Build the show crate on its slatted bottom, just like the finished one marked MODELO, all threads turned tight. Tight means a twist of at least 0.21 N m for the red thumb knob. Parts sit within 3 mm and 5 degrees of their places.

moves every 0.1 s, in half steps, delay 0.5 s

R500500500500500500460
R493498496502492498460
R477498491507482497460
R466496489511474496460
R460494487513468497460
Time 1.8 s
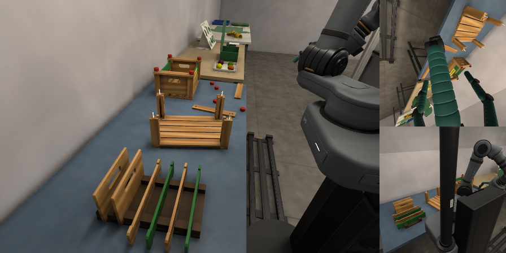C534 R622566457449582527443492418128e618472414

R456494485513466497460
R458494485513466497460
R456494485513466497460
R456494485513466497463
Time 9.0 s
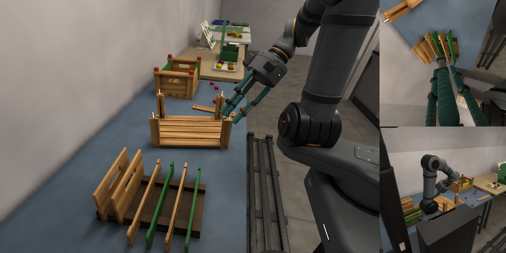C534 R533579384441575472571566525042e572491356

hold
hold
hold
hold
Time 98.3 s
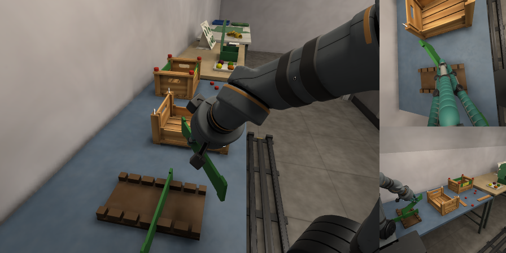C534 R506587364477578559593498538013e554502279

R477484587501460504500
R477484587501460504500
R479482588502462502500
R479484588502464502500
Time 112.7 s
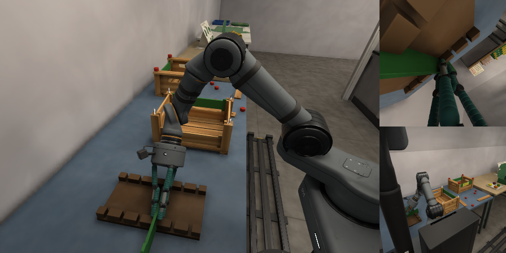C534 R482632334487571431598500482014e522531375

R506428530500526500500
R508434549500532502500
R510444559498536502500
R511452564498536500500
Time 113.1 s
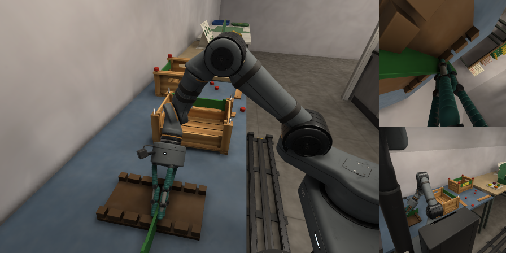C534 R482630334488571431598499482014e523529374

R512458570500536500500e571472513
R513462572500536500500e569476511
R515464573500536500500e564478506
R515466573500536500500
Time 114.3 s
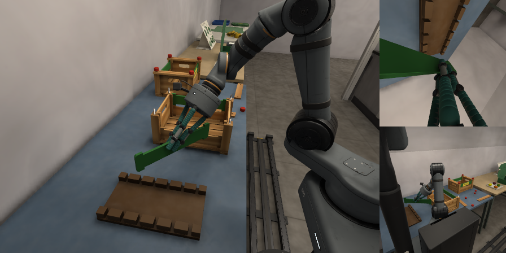C534 R489598372443571458560501420013e565506376

R517470575502536500500
R516470577502536500500
R516474577500538500500
R517478575500536500500
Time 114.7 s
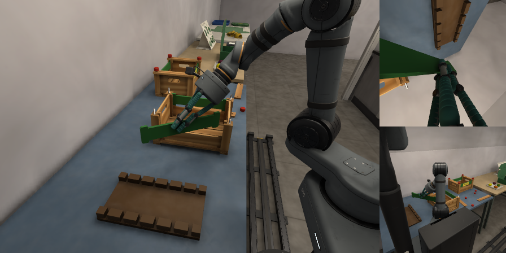C534 R493590391434571478533501405013e576503372

R516484569502532500500
R513496552502526498500
R507510532502516498500
R501520515502508500500
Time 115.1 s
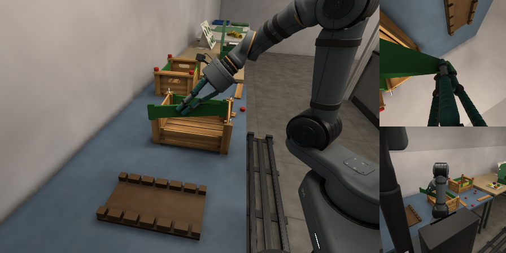C534 R496585406430571495509502400013e579503369

R501522504
R502514498
hold
hold
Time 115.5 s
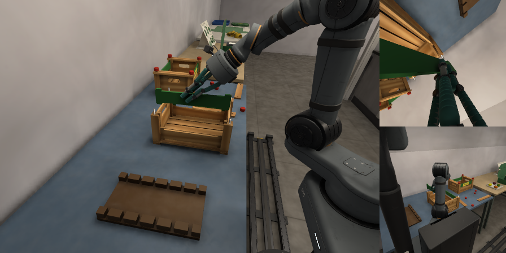C534 R500581420431571512485502401013e580502368

hold
R496522501496500499500e496502520
R494542501
R495544503
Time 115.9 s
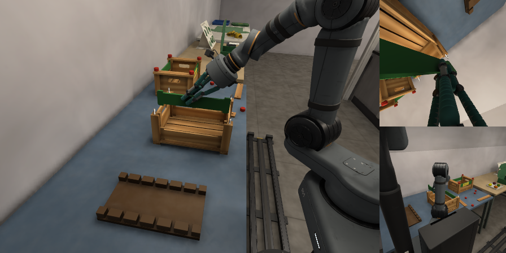C534 R500585422431571515481503402013e579503369

R500536500500502500500
R502528498
R500522500
R500518500
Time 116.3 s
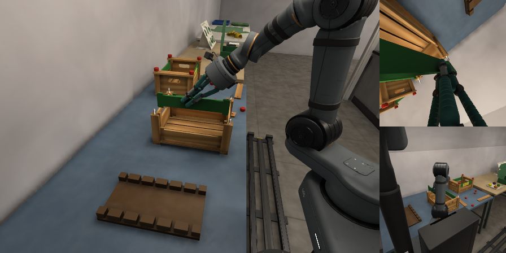C534 R499589422432572514482501402013e578503371

R500516500
R500510500
R500504500
hold
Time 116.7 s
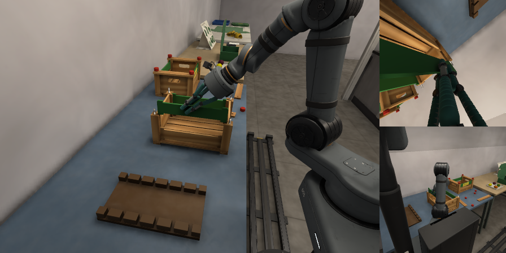C534 R499596422432572514481501402013e575504375

hold
R500522498
R500546498498500502500
R500552502
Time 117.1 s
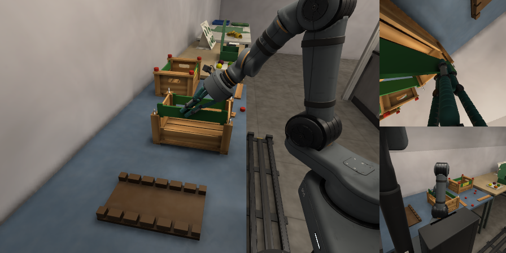C534 R499599422432572514481501402013e573505377

R500546500
R502536498
R502524498
R500512500
R500504500
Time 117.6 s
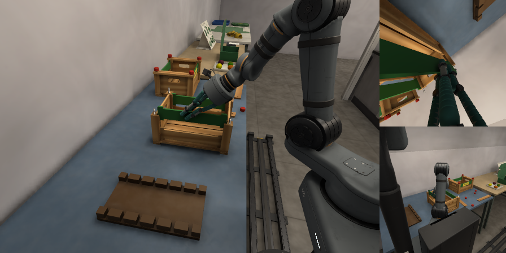C534 R499604422431571514481501402013e571506381

R500504500500500498500
hold
hold
R500504500500500500517
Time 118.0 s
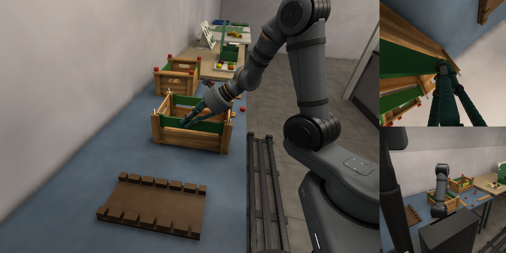C534 R499612422431571514481500402013e566509387

hold
hold
hold
hold
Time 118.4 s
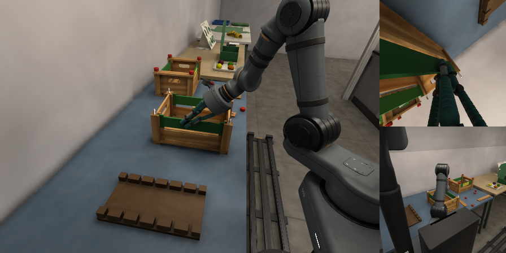C534 R499612422431571514481501402013e566509387

hold
R500496500498500500540
R500476500498500500540
R500452500500500500540
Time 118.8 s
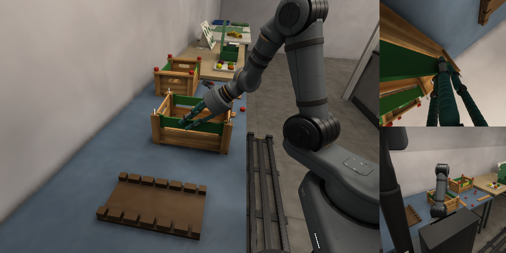C534 R499613422431571514481501402031e566509387

R500430500502500500540
R498418498500498498537
R500422500506492493500
R500436500511486488500
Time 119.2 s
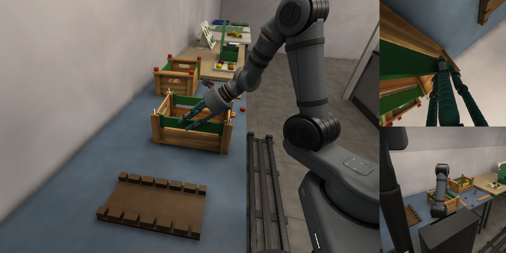C534 R499612422431571513481500402035e566509387

R500452500511486488500
R500468502508490491500
R500484502503494495500
hold
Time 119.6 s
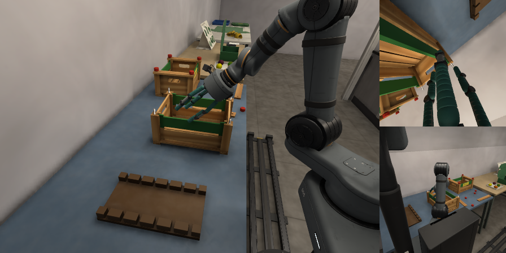C534 R499596422432572513482501402069e574505377

R498500500
hold
hold
B500495500
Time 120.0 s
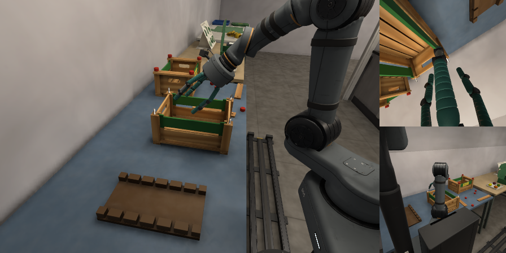C534 R499586422437577513492510401084e577503371

B500487500
B500476500
B499467500
B499458500
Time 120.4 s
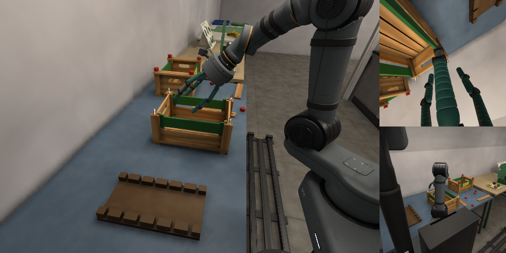C534 R499586422437577513492510401084e576503371

B500451500
B500445500
B500440500
B499436500
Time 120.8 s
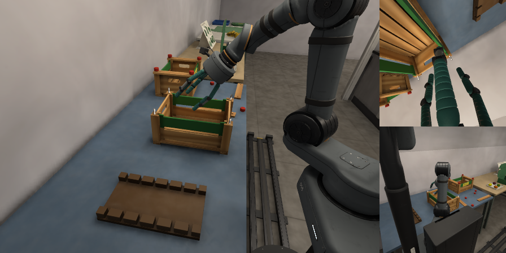C534 R501586429437577513492510401084e578503376

B499433499
B500433499
B500433500
B500435500
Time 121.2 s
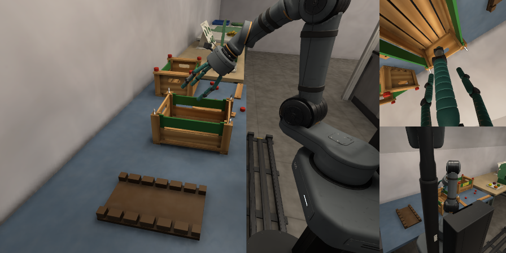C534 R506586454437577513492510401084e584503403

B499438500
B499442500
B500448500
B500455500
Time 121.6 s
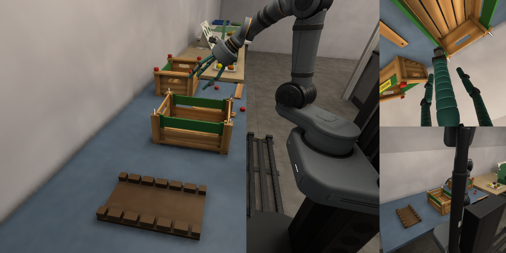C534 R513587484437577513492510401084e591503432

B500463500
B500471500
B500481500
B500491500
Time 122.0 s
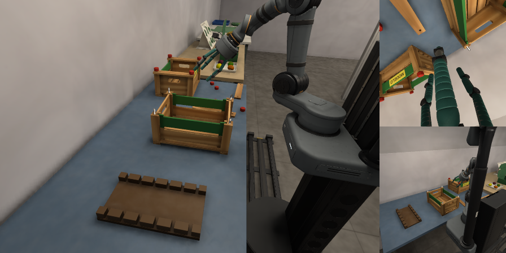C534 R520586509437577513492509401084e597503457

hold
hold
hold
hold
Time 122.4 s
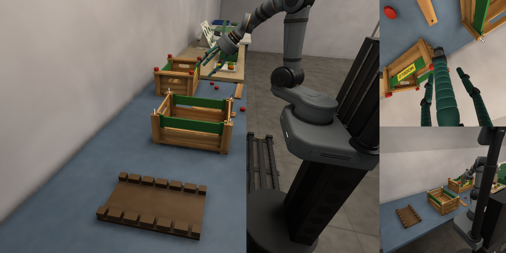C534 R522587521437577512492509401084e599503469

hold
hold
R502502500
R514508511503494495500
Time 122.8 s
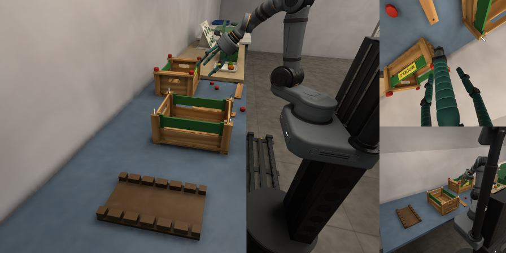C534 R522586522437577513492510401084e600503471

R528514522508488490500
R542522534513482486500
R553528540514476483500
R558530543514474481500
R558532545515474479500
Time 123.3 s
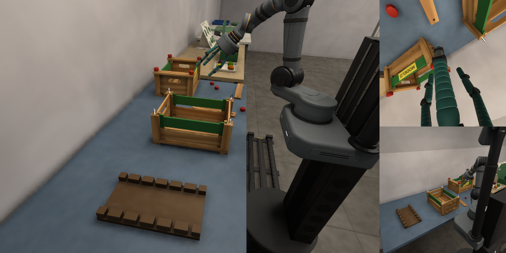C534 R523587522437577513492510401084e600503471

R558532545515474479500
R558530545512474480500
R558530543512472480500
R558532543510472480500
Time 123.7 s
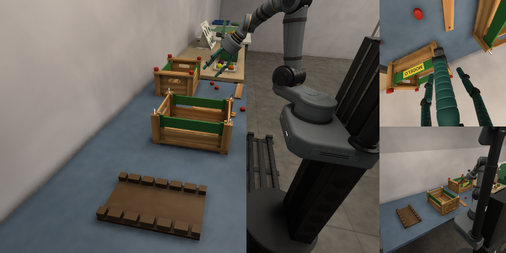C534 R533592530445583511509519402084e601504476

R558532545510472482500
R558530545510472482500
R558530543508472481500
R558530543508472481500
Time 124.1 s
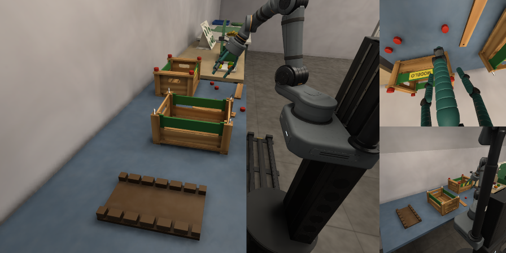C534 R546599540456589509533526409084e602506485

R558530545506470481500
R558530545506470481500
R558530545506470481500
R558530543504470482500
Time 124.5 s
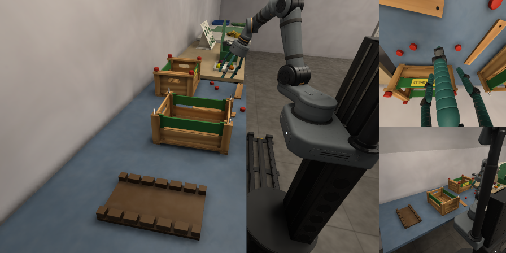C534 R560606551468595507559525423084e604511497

R558530543502470482500
R558532543502470482500
R557534541502468482500
R553536538501470484500
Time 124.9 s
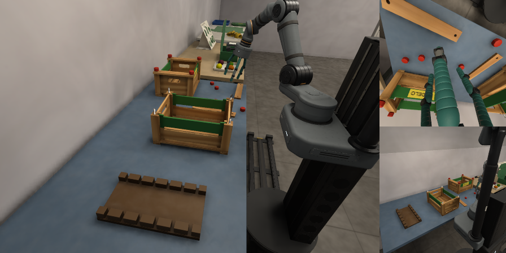C534 R571612560479598505576520438084e604515504

R540540531501478488500
R526538520500486492500
R512524511501492496500
R503506503502498498500
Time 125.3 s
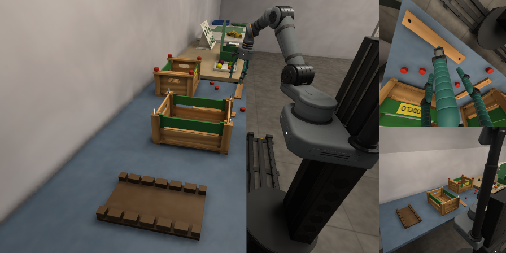C534 R586620570493600502592507461084e606525516

hold
hold
hold
hold
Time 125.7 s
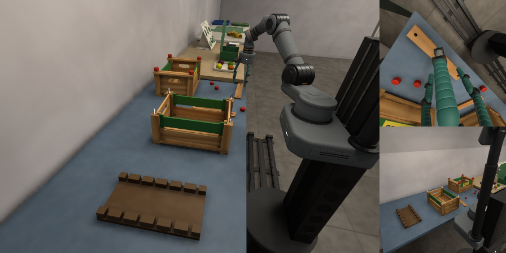C534 R592627575499600501596501473084e607531521

R500522498498502500500
R501542494498504500500
R501548494498504500500
R503544497
R502538498
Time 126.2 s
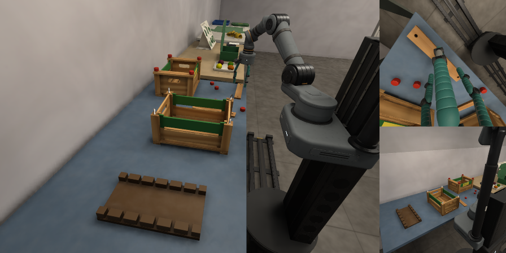C534 R592627575499600502596501473084e606531521

R500530500
R498516500
R500506500
hold
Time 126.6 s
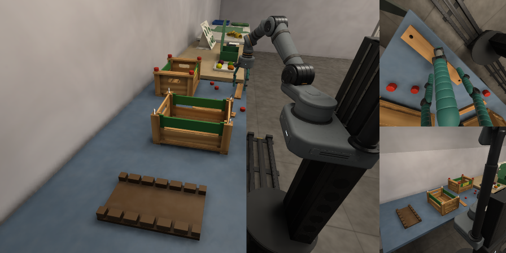C534 R592635574500600500596500471084e606534523

R500498500500500500460
R500498500500500500460
R500500500500500500460
R500500500500500500460
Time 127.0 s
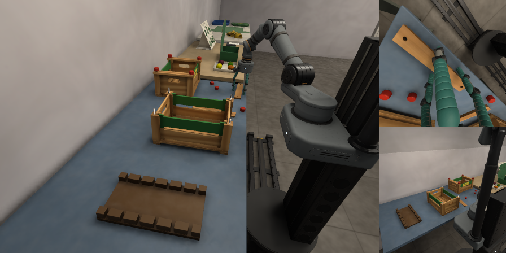C534 R593641574500600500596500471084e605537525

R500500502502500500460
R500502502500500500460
R500502502500500500490
R500502502500500500490
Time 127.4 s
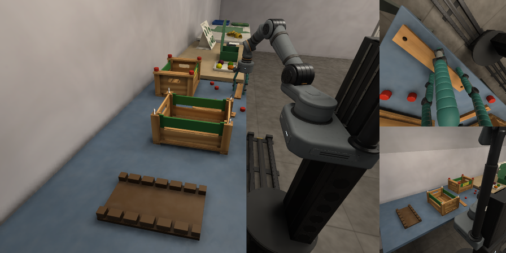C534 R593641574500600500596500471076e605537525

R500502500500500500490
R500502500
hold
hold
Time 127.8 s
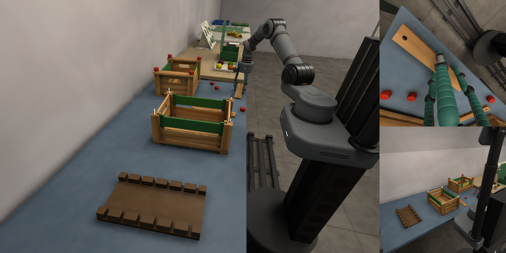C534 R593641574500600500596500471060e605537525

R497472497
R491442492
R473426474500498500500
R455430454
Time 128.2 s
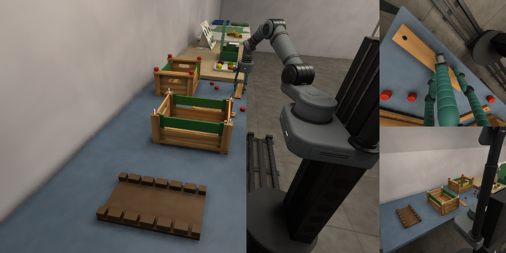C534 R593641574500600500596500471059e605537525

R439444440500498500500e476452450
R433458432e474460449
R431466430498498500500
R429470430
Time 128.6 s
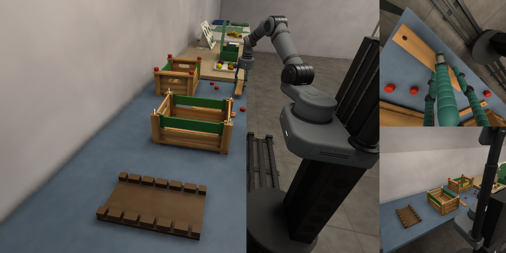C534 R590631571499600501596501471059e605530521

R427470429498498500500
R430470428
R430470428498496500500
R429472430
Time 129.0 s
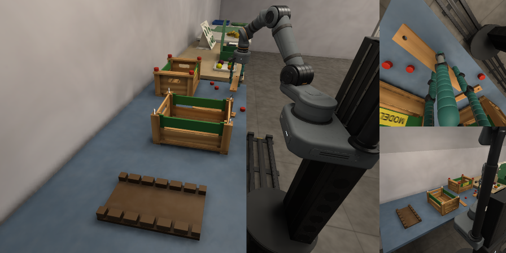C534 R576620557499600502596501473059e599520509

R427472429500498502500
R428470427
R430470428
R429470430498498500500
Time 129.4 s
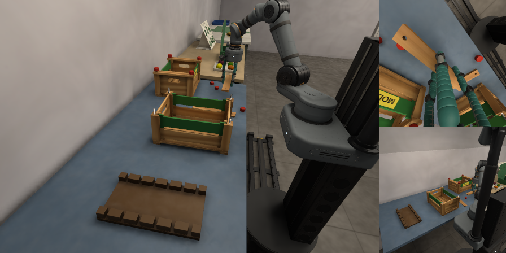C534 R561614542500600501597501474059e591514497

R429470432498496500500
R429470430
R430472428
R429472430500498500500
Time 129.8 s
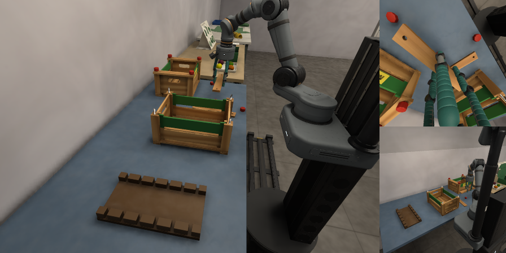C534 R547608528499600502597502475059e586512489

R429472430
R429470430500498502500
R429470430
R431470430500498502500
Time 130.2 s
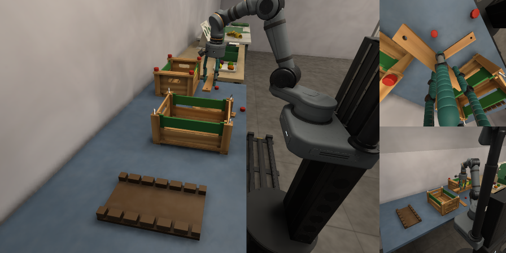C534 R531601512499600501597501477059e579510480

R429472430500496500500
R429472430
R430472428
R429472430500498502500
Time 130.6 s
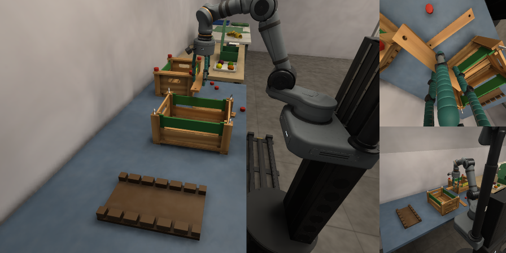C534 R516595496499600501598502478059e570511471

R429470430
R431472430
R431480432502498500500
R432488434502496500500
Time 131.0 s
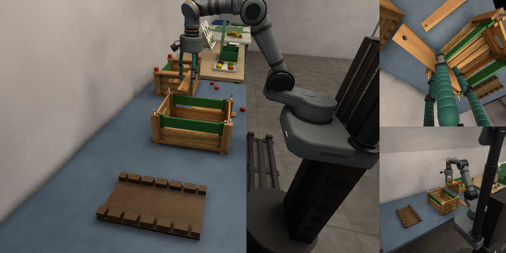C534 R500588481499600501598501480059e559513463

R444510445
R457534460
R476538480500498502500e491508486
R489530494e511484498
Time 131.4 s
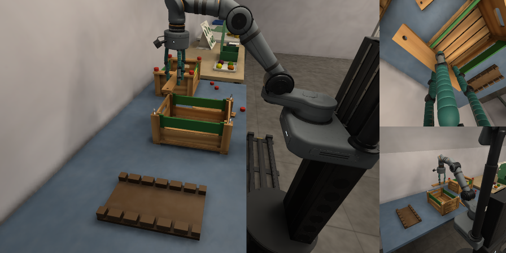C534 R485582465499600501598502480059e545520455

R496522499
R498522502
R500514500
R500504500
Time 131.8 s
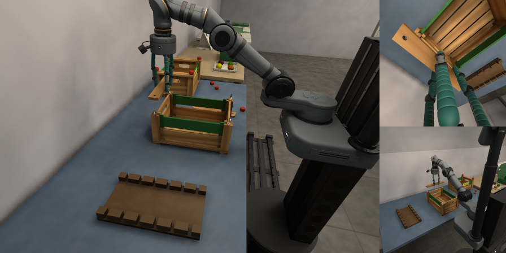C534 R474587454499600502598501483059e530533445

hold
hold
R501512504498502498500
R503524507497504495500
